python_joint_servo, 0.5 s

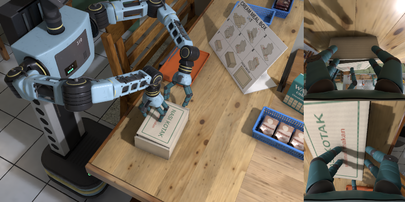R joints 108 5 -114 82 108 -70 -112, 474 31 100, 6 0 -100, -100 -6 -6, 54, tips 19 -37 131, 19 33 131, -19 33 131, -19 -38 131. L joints 95 53 -109 90 126 -55 -157, 518 163 81, 3 -58 -81, 100 3 2, 78, tips 18 47 131, 19 -47 131, -19 -47 131, -19 46 131. Torso joints 606. Base. Camera 850 -695 1139, -31 57 -76, 88 48 1
right.servo_j([1.881, 0.088, -1.990, 1.436, 1.888, -1.226, -1.963])
right.gripper.move(0.054)
right.move_thumb(0.019, -0.037, 0.131)
right.move_index(0.019, 0.033, 0.131)
right.move_middle(-0.019, 0.033, 0.131)
right.move_ring(-0.019, -0.038, 0.131)
left.servo_j([1.656, 0.926, -1.908, 1.570, 2.200, -0.963, -2.745])
left.gripper.move(0.078)
left.move_thumb(0.018, 0.047, 0.131)
left.move_index(0.019, -0.047, 0.131)
left.move_middle(-0.019, -0.047, 0.131)
left.move_ring(-0.019, 0.046, 0.131)
torso.move(0.606)
base.move(0.000, 0.000, 0.000)

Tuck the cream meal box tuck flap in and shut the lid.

right.servo_j([1.832, 0.073, -1.985, 1.375, 1.918, -1.252, -2.010])
right.gripper.move(0.057)
right.move_index(0.019, 0.036, 0.131)
right.move_middle(-0.019, 0.037, 0.131)
right.move_ring(-0.019, -0.037, 0.131)
left.servo_j([1.646, 0.900, -1.914, 1.540, 2.206, -0.979, -2.739])
left.move_middle(-0.019, -0.046, 0.132)
left.move_ring(-0.019, 0.047, 0.132)
